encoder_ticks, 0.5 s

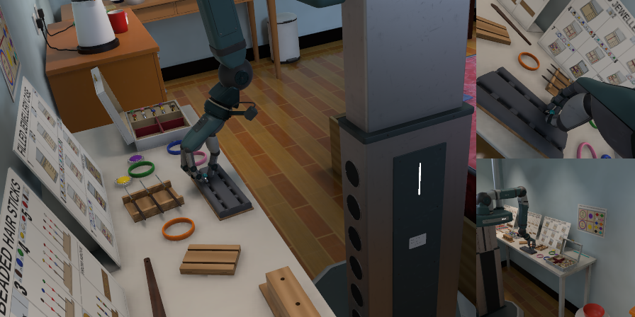R joints -94 77 110 -44 0, 15 441 37, 0 -1 -100, -7 100 -1, 8, tips 15 36 124, 24 59 125, 7 59 125. Torso joints 881. Base. Camera -1003 615 615, 86 -21 -47, -31 -94 -14
981,2929,3300,1546,2049,8,15,36,124,24,59,125,7,59,125,881,0,0,2048

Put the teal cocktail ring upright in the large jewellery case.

979,2890,3334,1551,2050,5,15,37,123,24,58,125,7,57,124,881,0,0,2048
